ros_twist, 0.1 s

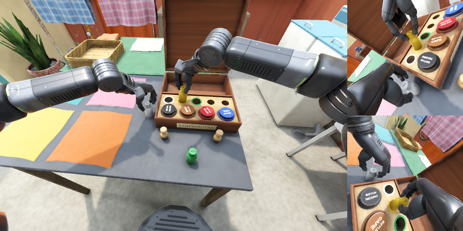R 585 11 932, 1 0 -100, 77 64 1, 18, tips 15 29 124, 23 61 125, 6 62 125, -10 43 56, -22 42 51. L 541 160 871, 0 0 -100, -86 51 0, 40, tips 15 -19 124, 24 -75 126, 6 -74 126, -10 -40 66, -21 -39 59. Base. Head 5 42. Camera 144 8 1282, 64 6 -77, 9 -100 -1

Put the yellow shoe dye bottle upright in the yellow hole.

right_twist: {linear: {x: 0.001, y: -0.002, z: -0.018}, angular: {x: 0.00, y: 0.00, z: 0.00}}
right_gripper: {position: 0.003}
right_thumb: {thumb_x: 0.000, thumb_y: 0.000, thumb_z: 0.000}
right_index: {index_x: 0.000, index_y: 0.000, index_z: 0.000}
right_middle: {middle_x: 0.000, middle_y: 0.000, middle_z: 0.000}
right_ring: {ring_x: 0.000, ring_y: 0.000, ring_z: 0.000}
right_little: {little_x: 0.000, little_y: 0.000, little_z: 0.000}
left_twist: {linear: {x: 0.000, y: 0.000, z: 0.000}, angular: {x: 0.00, y: 0.00, z: 0.00}}
left_gripper: {position: 0.039}
left_thumb: {thumb_x: 0.000, thumb_y: 0.000, thumb_z: 0.000}
left_index: {index_x: 0.000, index_y: 0.000, index_z: 0.000}
left_middle: {middle_x: 0.000, middle_y: 0.000, middle_z: 0.000}
left_ring: {ring_x: 0.000, ring_y: 0.000, ring_z: 0.000}
left_little: {little_x: 0.000, little_y: 0.000, little_z: 0.000}
cmd_vel: {linear: {x: 0.000, y: 0.000}, angular: {z: 0.00}}
head: {pan: 0.00, tilt: 0.00}
